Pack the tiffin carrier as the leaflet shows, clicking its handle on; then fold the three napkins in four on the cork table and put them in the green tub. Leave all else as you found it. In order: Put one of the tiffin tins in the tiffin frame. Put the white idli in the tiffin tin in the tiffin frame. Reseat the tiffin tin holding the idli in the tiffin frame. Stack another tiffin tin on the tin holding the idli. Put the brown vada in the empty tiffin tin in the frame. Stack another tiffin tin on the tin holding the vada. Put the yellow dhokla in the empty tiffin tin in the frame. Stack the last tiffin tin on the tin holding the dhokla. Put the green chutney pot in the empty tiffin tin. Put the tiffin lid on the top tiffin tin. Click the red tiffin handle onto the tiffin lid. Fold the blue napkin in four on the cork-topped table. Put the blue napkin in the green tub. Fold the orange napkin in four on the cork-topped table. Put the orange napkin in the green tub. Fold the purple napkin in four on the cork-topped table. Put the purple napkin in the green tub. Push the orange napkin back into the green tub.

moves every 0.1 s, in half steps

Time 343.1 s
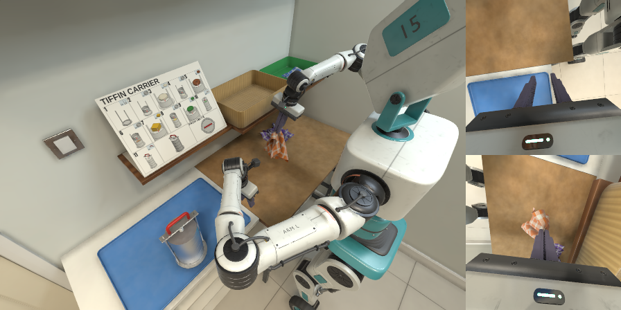C543 R545653452484597517431477569002e624580474 L508687381517597517570500429040e498612295

R480560476495500497500
R498558474493500496500
R522548464492500494500
R540538453492500492500
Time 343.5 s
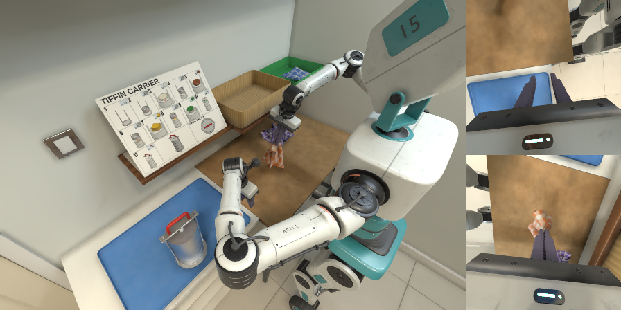C543 R546665445488598512431483570002e618586474 L508688382517597517570500429040e498612295

R548536451492500492500
R548542453492500492500
R547548455492500492500e499512504
R543552456492500492500
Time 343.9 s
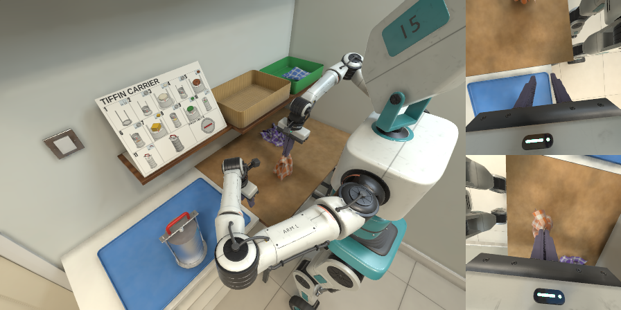C543 R556675434493600507430491571002e618589475 L508688381517597517570500429040e498612295

R541556459492500494500
R540558461495500495500
R538558462495500495500
R536560464
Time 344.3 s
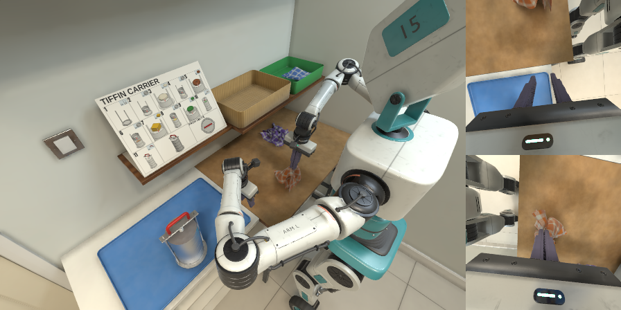C543 R565688426497600503430496571002e616594475 L508687381517597517570500429040e498612295

R533558467497500497500
R532552469497500497500
R525542475497500497500
R519534479e489512497
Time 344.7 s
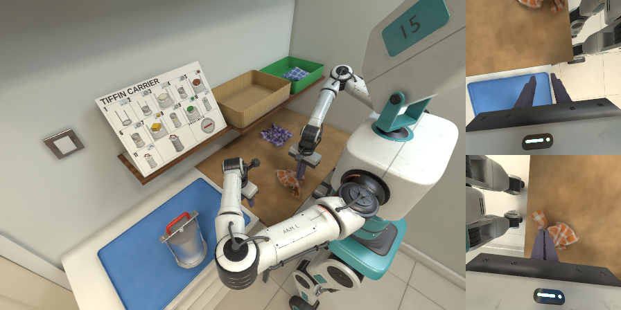C543 R571699419500600501430499571002e612600475 L508687381517597517570500429040e498612295

R515524484498500499500
R508514492
R505508497
hold
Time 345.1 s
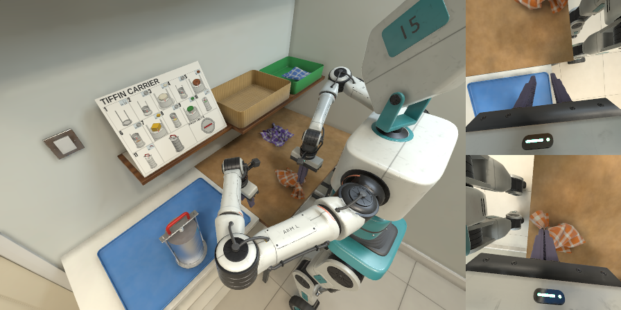C543 R573702418500600500430500571002e611602474 L508687381517597517570500429040e498613295

hold
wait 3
R498508499
R495518497
R494528493
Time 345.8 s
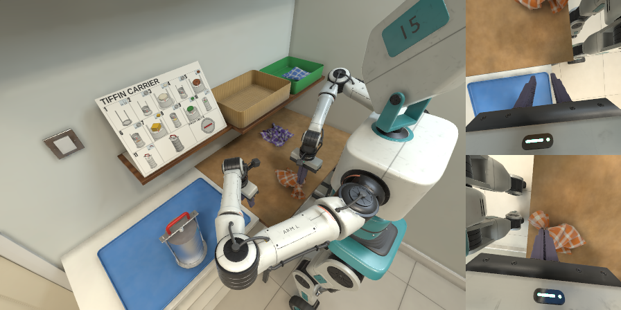C543 R573704417500600500430500571002e610603473 L508687381517597517570500429040e498613295

R492536492
R492540492
R492538492
R492526494
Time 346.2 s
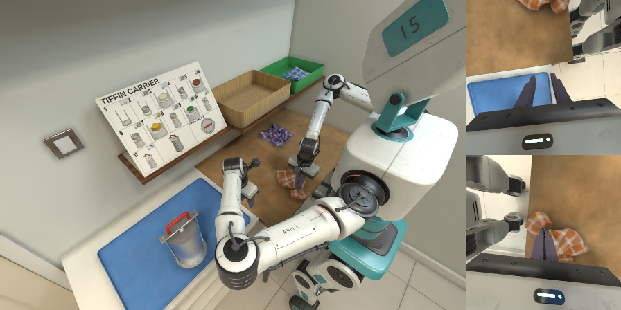C543 R571712415500600500430500571002e606609471 L508687381517597517570500429040e498613295

R495516497
R500508498
hold
hold
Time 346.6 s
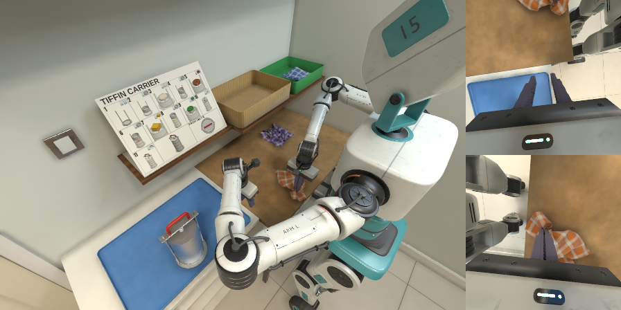C543 R570715415500600500430500571002e605611471 L508687381517597517570500429040e498613295

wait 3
R500500500500500500536
hold
hold
R500500500
hold
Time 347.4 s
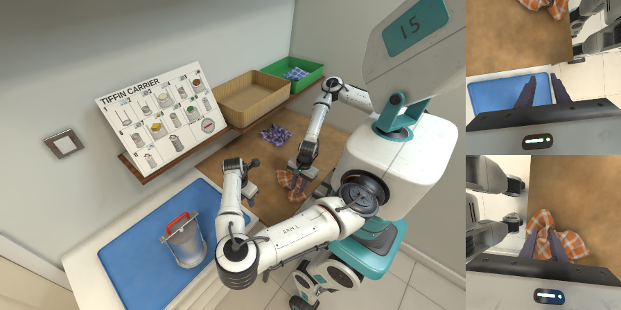C543 R570715415500600500430500571038e605611471 L508687381517597517570500429040e498613295

hold
R500498500
R500496500
R500496500
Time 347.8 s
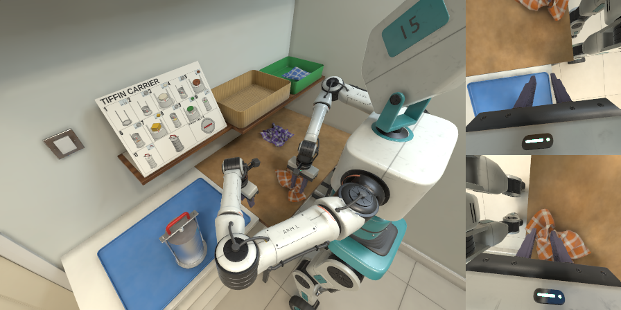C543 R570714415500600500430500571038e605611471 L508687381517597517570500429040e498613295

hold
hold
R500486500
R500472502
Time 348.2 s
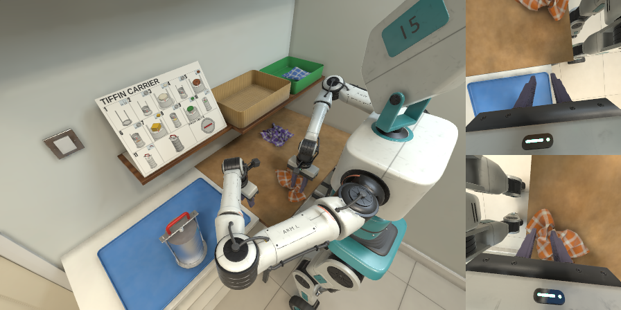C543 R570712415500600500430500571038e605610471 L508688381517597517570500429040e498613295

R500456502
R500446506
R503454520
R505468536
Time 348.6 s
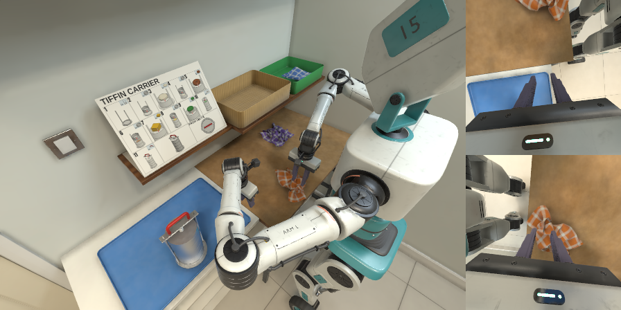C543 R571702418500600500430500571038e609603473 L508688381517597517570500429040e498613295

R505488552e539484523
R506502566
R506508573
R506510575
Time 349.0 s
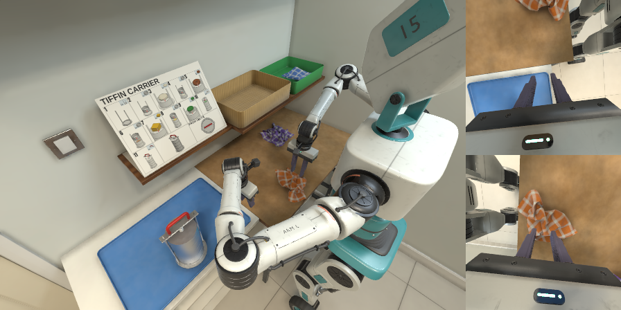C543 R572702433500600500430500571038e620602479 L508687381517597517570500429040e498612295

R508512574
R508510574
R506510575
R506510573
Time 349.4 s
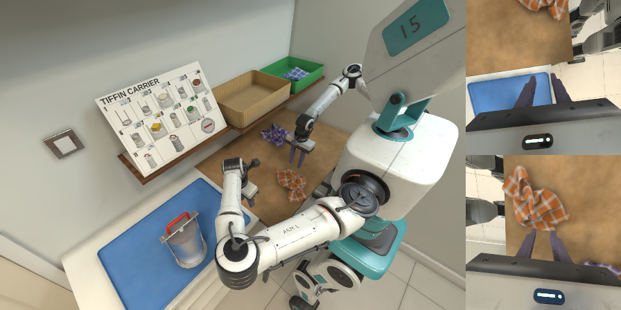C543 R574704450500600500430500571038e631603484 L508687381517597517570500429040e498612295

R506508566
R506508558
R504506542e520498505
R502504526e509498502
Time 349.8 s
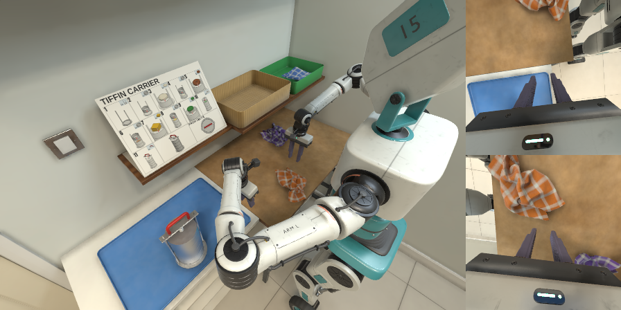C543 R575706461500600500430500571038e637605486 L508687382517597517570500429040e498612295

R501502512e502496500
Re498498499
hold
hold
R500498502500502500500 L506502509498498500500
